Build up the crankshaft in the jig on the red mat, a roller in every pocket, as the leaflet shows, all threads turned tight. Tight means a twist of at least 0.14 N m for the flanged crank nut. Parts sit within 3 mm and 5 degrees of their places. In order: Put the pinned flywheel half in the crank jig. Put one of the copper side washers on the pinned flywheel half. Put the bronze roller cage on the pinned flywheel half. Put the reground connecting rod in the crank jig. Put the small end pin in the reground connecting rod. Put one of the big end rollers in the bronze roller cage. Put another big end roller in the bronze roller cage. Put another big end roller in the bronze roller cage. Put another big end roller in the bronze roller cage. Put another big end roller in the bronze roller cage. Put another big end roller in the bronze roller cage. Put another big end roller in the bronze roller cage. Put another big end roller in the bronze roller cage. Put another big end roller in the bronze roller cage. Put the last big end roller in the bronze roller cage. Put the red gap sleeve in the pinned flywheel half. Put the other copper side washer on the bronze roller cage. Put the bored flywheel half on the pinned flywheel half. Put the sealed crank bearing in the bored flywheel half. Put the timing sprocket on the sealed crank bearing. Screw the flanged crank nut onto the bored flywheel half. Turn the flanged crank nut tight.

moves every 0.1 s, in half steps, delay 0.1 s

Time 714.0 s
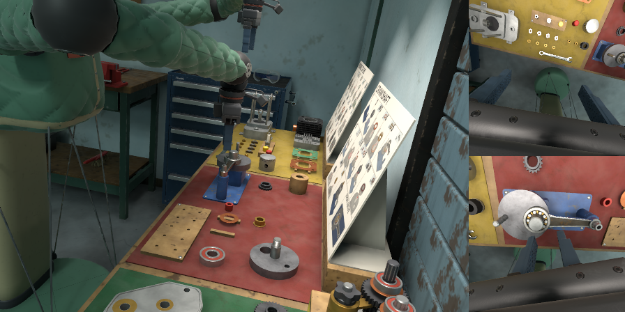C520 R504585505501600499504499400034e437504401 L515530594500600500481500402110e478497712

R510468394500530500500e442500459
R511492390500530500500e442512459
R510512403500528500500e455518469
R509538416500528500500e466528475
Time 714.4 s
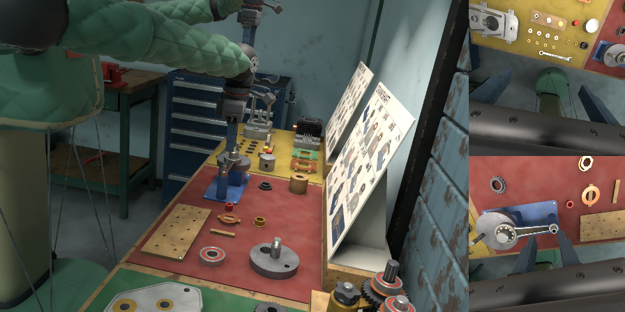C520 R507583484500600500483500401034e423505392 L515529593500600500481500402110e478497712

R507562434500528500500e480536482
R503578455500524500500e498536494
R501582471499520498500e506538500
R500572485499514498500
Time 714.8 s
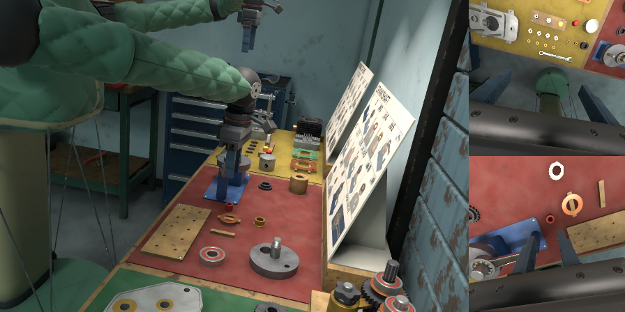C520 R509598473500600500466500406034e419511389 L515530593500600500481500402110e478497712

R499560492
R498546496500502500500
R498530501
R498514501
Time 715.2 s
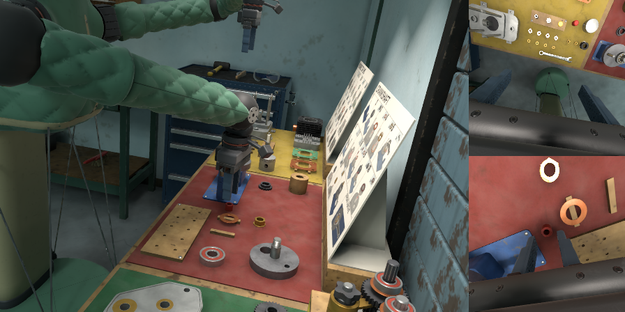C520 R509608472500600500463500407034e420516389 L515529593500600500481500402110e478497712

R498502501
hold
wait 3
R499496503
hold
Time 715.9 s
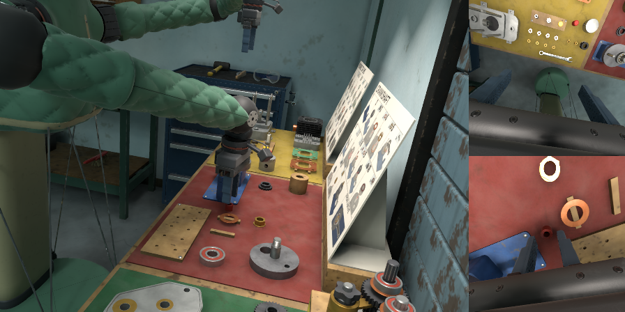C520 R509609472500600500463500407034e420517389 L515529593500600500481500402110e478497712

hold
hold
R498512501
R500526500
R500530500498500501500
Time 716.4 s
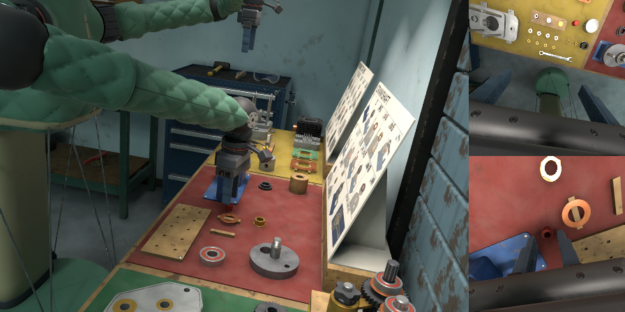C520 R509612472500600500463500407034e421518389 L515529593500600500481500402110e478497712

R498524501
R496514502
R497504499500500500480
hold
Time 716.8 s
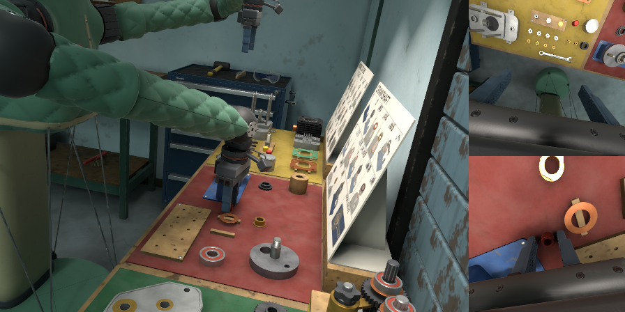C520 R509616472500600499463499407032e422520390 L515530593500600500481500402110e478497712

hold
hold
R498494501e511496506
R499472503e509488505
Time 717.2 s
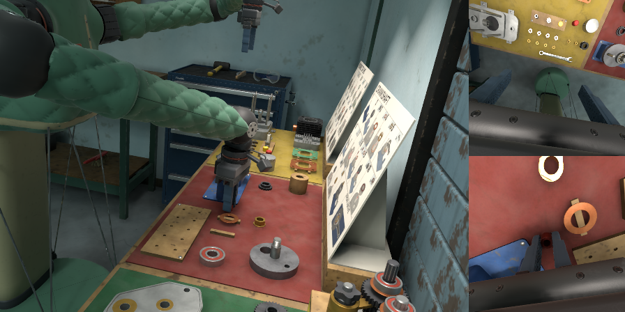C520 R509616472500600500463499407018e422519390 L515529593500600500481500402110e478497712

R498444505e503478503
R498416512e503472503
R499400520e507464506
R502394536e519458514
